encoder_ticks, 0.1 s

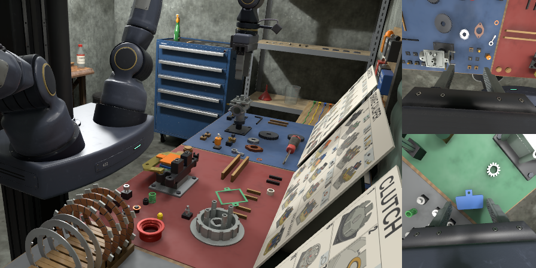R joints 57 52 -25 39 20 63 -34, 336 -794 40, 16 -13 -98, -65 -76 0, 73. L joints 14 4 5 103 -21 71 -2, 379 330 225, 0 0 -100, 0 -100 0, 60. Torso joints 531. Base. Camera 687 -714 411, -36 87 -34, 91 40 8
2696,2635,1768,2494,2273,2763,1667,73,2205,2091,2108,3218,1809,2860,2025,60,531,0,0,2048

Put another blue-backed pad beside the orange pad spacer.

2693,2632,1768,2505,2273,2750,1668,73,2204,2091,2108,3219,1807,2859,2029,60,531,0,0,2048
